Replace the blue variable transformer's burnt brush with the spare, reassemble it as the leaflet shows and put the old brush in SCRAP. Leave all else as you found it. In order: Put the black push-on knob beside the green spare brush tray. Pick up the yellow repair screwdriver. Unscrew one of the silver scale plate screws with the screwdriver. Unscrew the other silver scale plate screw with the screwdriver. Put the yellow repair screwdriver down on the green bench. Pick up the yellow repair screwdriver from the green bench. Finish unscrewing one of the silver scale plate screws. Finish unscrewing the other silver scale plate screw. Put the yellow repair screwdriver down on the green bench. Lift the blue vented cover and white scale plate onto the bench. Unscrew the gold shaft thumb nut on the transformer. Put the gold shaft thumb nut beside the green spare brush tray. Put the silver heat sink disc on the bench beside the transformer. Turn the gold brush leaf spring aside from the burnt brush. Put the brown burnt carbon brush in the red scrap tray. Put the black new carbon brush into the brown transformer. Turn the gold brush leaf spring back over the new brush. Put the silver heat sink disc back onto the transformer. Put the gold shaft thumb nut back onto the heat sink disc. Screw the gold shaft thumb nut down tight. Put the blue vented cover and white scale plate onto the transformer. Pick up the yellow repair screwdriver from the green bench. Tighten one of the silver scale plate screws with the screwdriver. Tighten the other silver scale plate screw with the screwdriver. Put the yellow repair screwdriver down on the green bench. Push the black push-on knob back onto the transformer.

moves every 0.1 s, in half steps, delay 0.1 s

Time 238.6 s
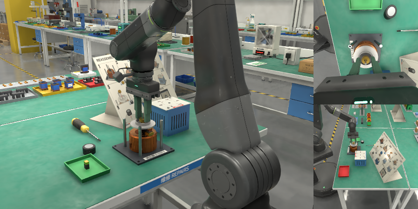C519 R490591476500600500439500580032e522478408

R500500498500620500500
R500498498502620500500
R500498498502620500500
R500498498500620502500
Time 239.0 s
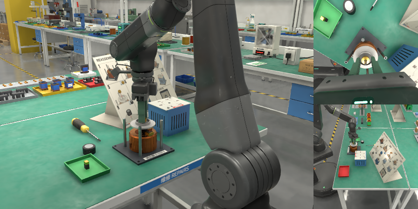C519 R490591476500600501524499597032e522478408

R500500498500620502500
R500500498500620500500
R500500498500618500500
R500498498500618500500
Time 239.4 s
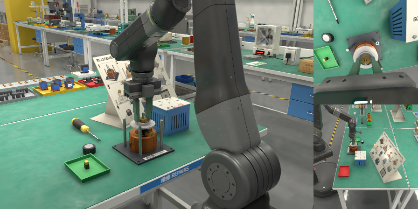C519 R490591476500600500591500542032e522478408

R500498498500620500500
R500500498500620502500
R500500498500620502500
R500498498500620500500
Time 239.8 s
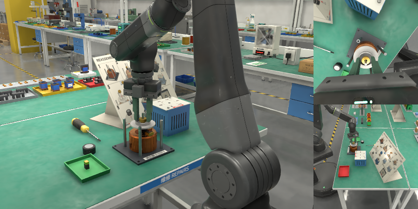C519 R490591476500600500590500456032e522478408

R500498498500620500500
R500500498500618500500
R500500498500618500500
R500500498502620500500
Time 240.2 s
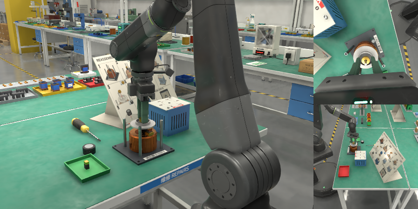C519 R490591476500600500522500403032e522478408

R500498498502616500500
R500498498500592500500
R500498498500566500500
R500500498500536500500
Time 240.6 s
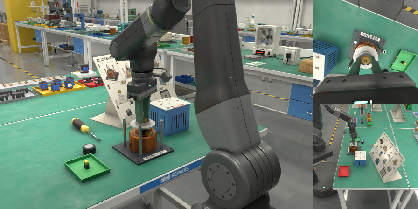C519 R490591476500600500449500414032e522478408

hold
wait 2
R502498498500500500468
hold
hold
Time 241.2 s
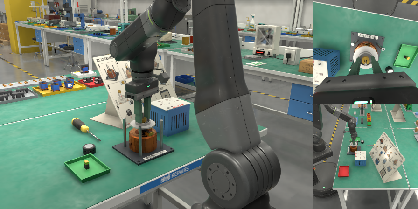C519 R490591476500600500440500420032e522478408

hold
hold
hold
hold
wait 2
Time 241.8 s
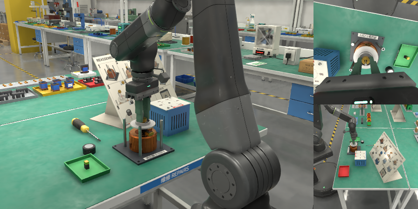C519 R490591475500600500441500420023e522478408

hold
R500498500502486500500
R500498500502464500500
R500498500500436500500
R500498500500406500500
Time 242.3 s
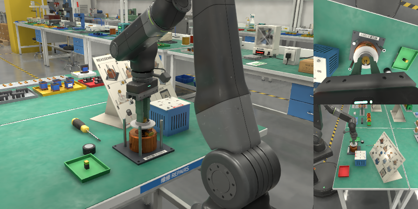C519 R490591476500600500451500413023e522478408

R500498500500388500500
R500498500500382500500
R500498500500380500500
R500498498500380500500
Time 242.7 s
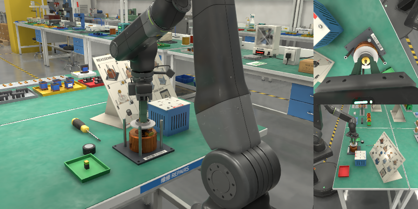C519 R490591476500600500526500403023e522478408

R500496498500380500500
R500496498500380500500
R500496498500380500500
R500496498500380500500
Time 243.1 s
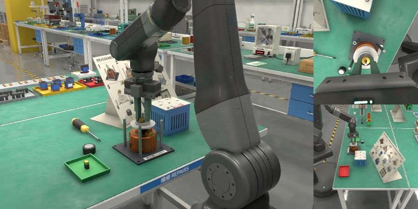C519 R490591476500600500592500460023e522478408

R500496498500380500500
R500496498500380500500
R502496498500380500500
R502496498500382500500
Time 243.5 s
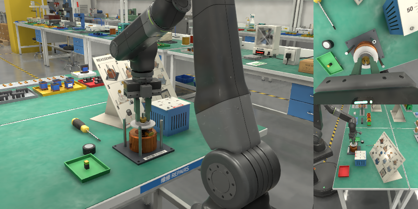C519 R490591476500600500588500547023e522478408

R502496498500382500500
R502496498502380500500
R502494498502380500500
R502494498500380498500
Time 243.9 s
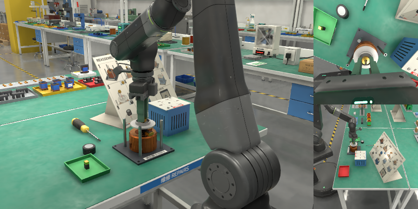C519 R490591476500600500520500598022e522478408

R502494498500380498500
R502494498502380500500
R500496498500380500500
R500500498500380500500
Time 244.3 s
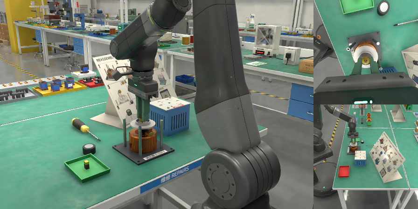C519 R490590476500600500436500577022e523477408

R500500498500382500500
R500498498502382500500
R500498498502394500500
R500498498500420500500
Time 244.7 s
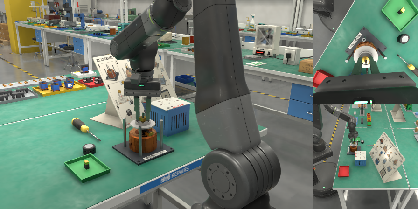C519 R490590476500600500400500498022e523478408

R500498498500450500500
R500498498500478500500
hold
hold
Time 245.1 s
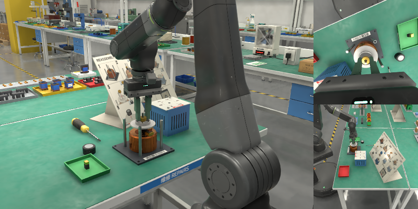C519 R490590476500600500409500458022e523477407

R500492500
R500482500
R502468498
R503456496
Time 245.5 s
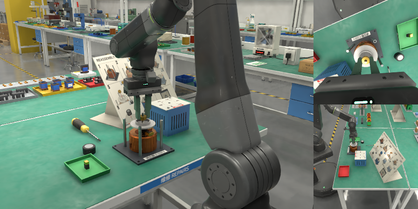C519 R490588476500600500409500458022e523477407

R501450496500502500500
R499452494500506500500
R494460485500524500500
R491472470500544500500
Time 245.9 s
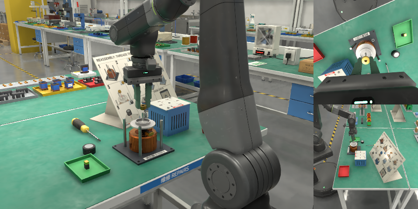C519 R490579475500600500408500460022e527476402

R483488453500568500500
R481502440500586500500
R478508434500596500500
R478510434498602500500
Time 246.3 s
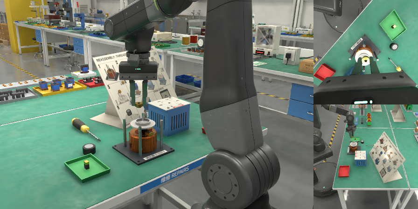C519 R487576466500600501400500507022e530474396

R478510434498604502500
R478512436500604502500
R481516440500602500500
R484526447500602500500
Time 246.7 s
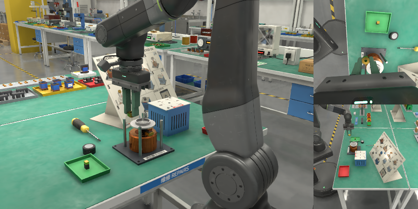C519 R482578452500600500433500574022e533473390

R486540457500604502500
R489550466500604502500
R490558474498602502500
R491562478498602500500
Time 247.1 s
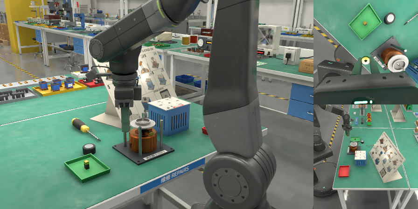C519 R479586443500600501503499600022e532473389

R495566481500596500500
R497566483500584500500
R498566488500558502500
R499566494500532502500
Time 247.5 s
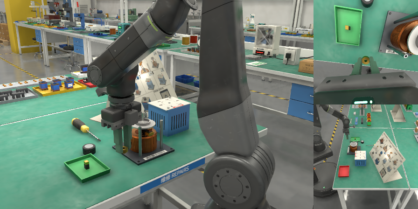C519 R478601439501600500567500574022e523475393

R498558498
R500548498500504500500
R500530498
R502516498
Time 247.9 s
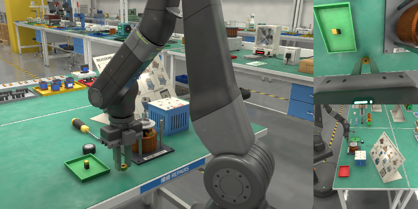C519 R477613438500600500577500564022e512478399

R502506500
hold
hold
hold
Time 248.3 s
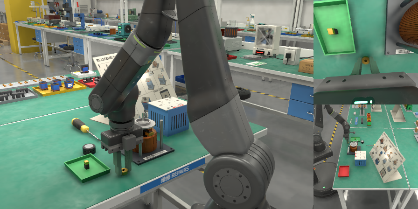C519 R477616438500600500577500564022e510479400

R500500498500500500540
R500500498500500500540
R500498498500500500540
R500498498502500500540
R500500500502500500522
R502500500500500500500
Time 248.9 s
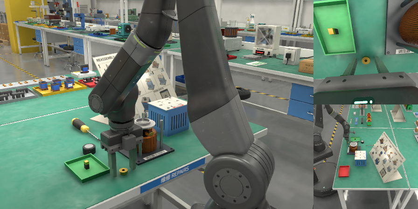C519 R477616438500600500577500564062e510479400

hold
hold
R500494498
R500486498
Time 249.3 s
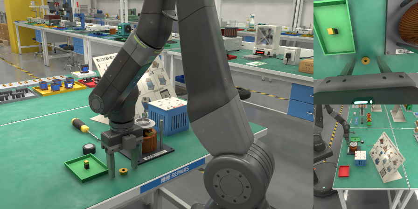C519 R477616438500600500577500564065e510479400

R500472498
R500454500
R502438502
R505424507
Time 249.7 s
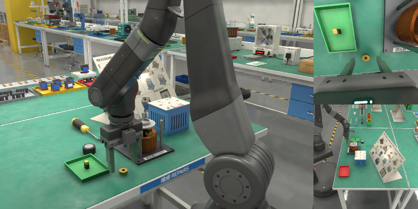C519 R477610438500600500577500564065e515477397

R508414515
R508406526
R514412539
R520428556
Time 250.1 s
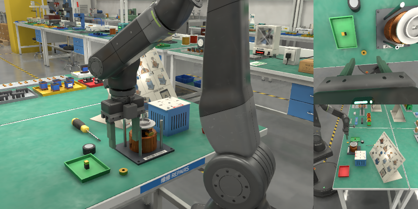C519 R478592441500600500577500564065e529474391

R525452575
R532478592
R537494603
R536498607
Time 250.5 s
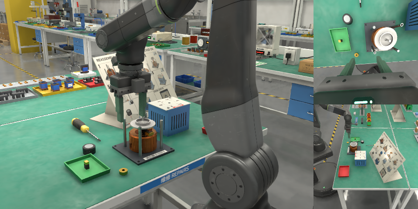C519 R484581457500600500577500564065e530474393

R529502586
R519506549
R509506520
R503502507
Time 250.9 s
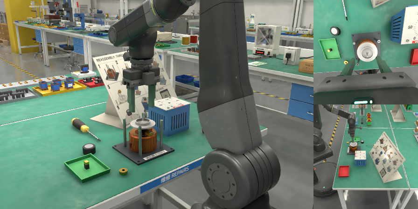C519 R489581475500600499577500564065e526476403

R500500502
hold
hold
hold
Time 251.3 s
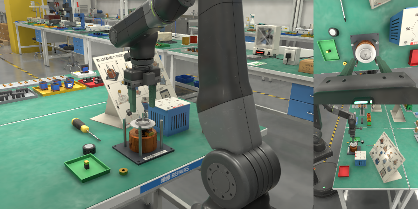C519 R490581476500600500577500564065e525476404

R500506498
R500514498
R500528498
R500536498
R500538498
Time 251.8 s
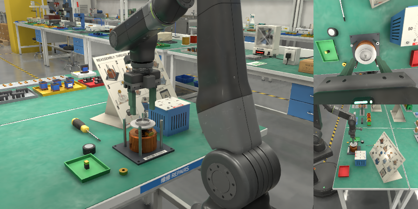C519 R490585476500600500577500564065e524477405

R500534498
R500524498
R500514498
R500506498
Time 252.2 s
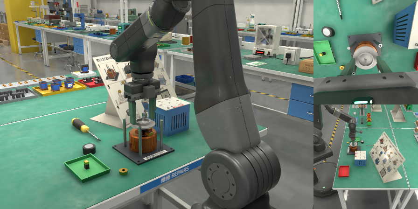C519 R490592476500600500577500564065e522478409

hold
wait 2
R500498498500500500460
R500498498500500500460
R500498498500500500460
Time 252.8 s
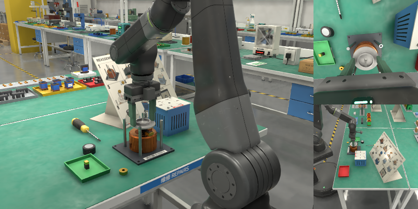C519 R490593476500600500577500564065e521478409

hold
R500500498500500500460
R500500498500500500490
R500498498500500500490
R500498498500500500490
R500494498
R500488498
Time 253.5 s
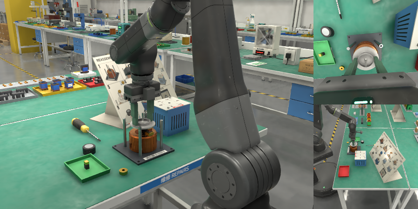C519 R490593476500600500577500564049e521478409

R500476498
R502460498
R502450498
R500446498
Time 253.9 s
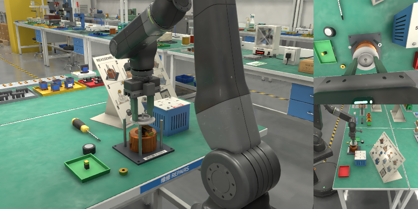C519 R490588476500600500577500564049e523477407

R508450501
R524458504
R549474512
R577492522
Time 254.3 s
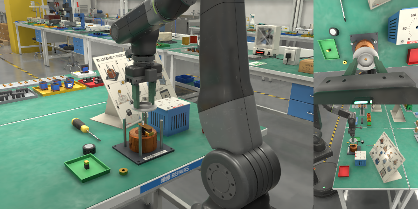C519 R492578476500600500577500564049e527476403

R597506527
R607516529
R597534527
R577558522
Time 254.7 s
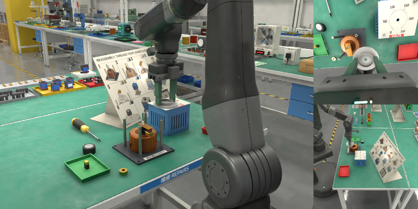C519 R511578482500600500577501564049e532475404

R552582514
R531600509
R516602502
R508592499
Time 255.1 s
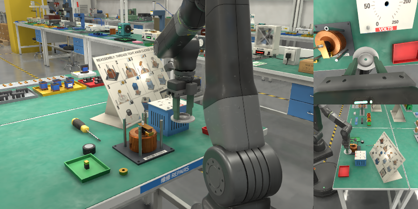C519 R523595486500600500577500564049e531478415

R502576498502500500500
R500560500
R500542498
R500524498
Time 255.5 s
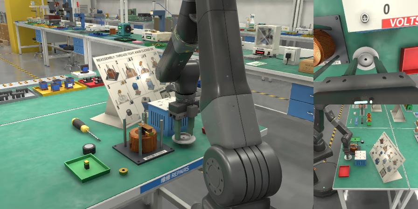C519 R524612487500600500577500564049e528483426

R500510498
hold
hold
hold
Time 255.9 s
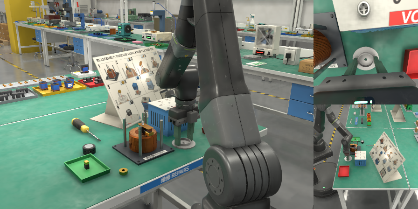C519 R525616487500600500577500564049e527485429

R500500498500500500512
hold
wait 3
R498498498
R498494498
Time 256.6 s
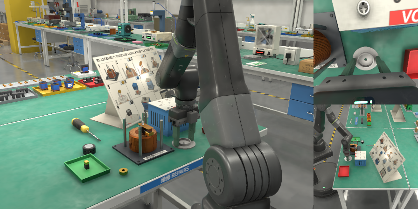C519 R525616487500600500577500564061e527485429

R500486498
R500472498
R500456500
R498440498
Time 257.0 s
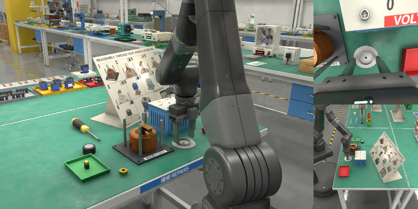C519 R524612486500600500577500564061e528483427

R496426497
R493414495
R487406494
R476410488
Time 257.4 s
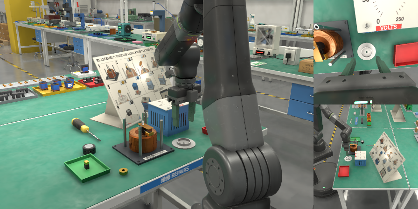C519 R523595486500600500577500564061e531479416

R458424481
R436448472
R415474462
R403492459
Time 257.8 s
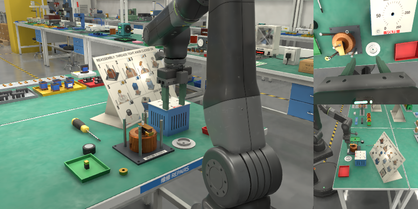C519 R512581481500600501577500564061e532475405

R400498456
R419502463
R451506478
R479506491
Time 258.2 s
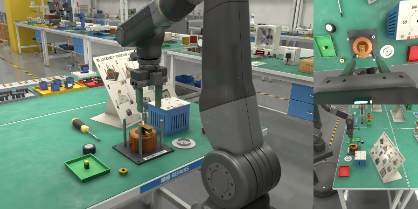C519 R494581473501600500577499564061e529475401

hold
R498500498
hold
R500500498
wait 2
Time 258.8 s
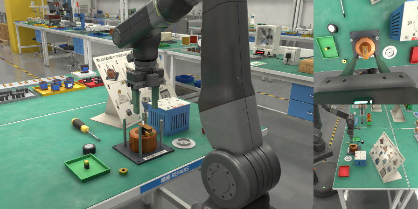C519 R492582472500600500577500564061e528475401

R500506498500500500473
R500516498
R500532498
R500544498
R500546500
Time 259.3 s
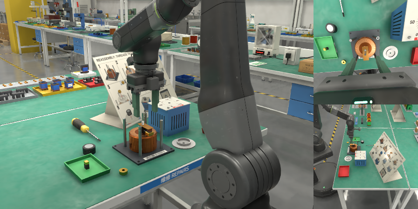C519 R492585472500600500577500564061e526476403

R500540498
R500528498
R500516498
R500508498
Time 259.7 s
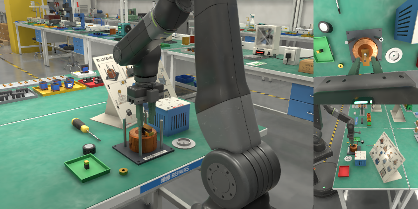C519 R492594472500600500577500564034e523477407

hold
hold
hold
R500498498500500500484
hold
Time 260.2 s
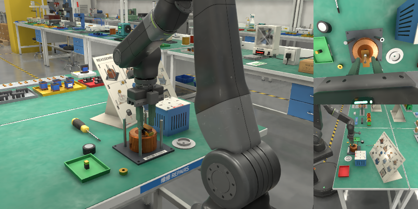C519 R492595472500600500577500564034e523478408

hold
hold
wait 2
R502498500500492500500
R502498502500478500500
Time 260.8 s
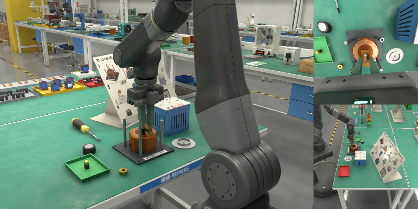C519 R492595472500600500577500564021e523478408

R503498505500456500500
R505498505500434500500
R507498509502420500500
R504500511502414500500
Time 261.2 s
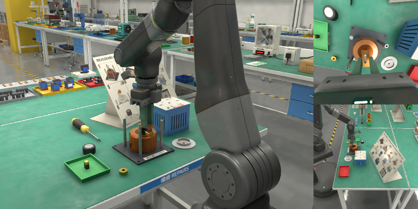C519 R493595474500600500547500588021e523478408

R502500510500412500500
R500500510500412500500
R498498510500412500500
R496498510502414500500
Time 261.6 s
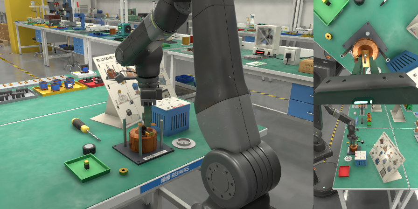C519 R494595476500600500483500599021e522478410

R497500508502426500500
R497500506500446500500
R498498502500468500500
R498498500500486500500
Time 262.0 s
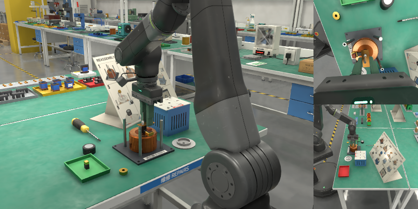C519 R493595478500600500439500579021e521479411

R500498498
hold
hold
R500498498500500500510
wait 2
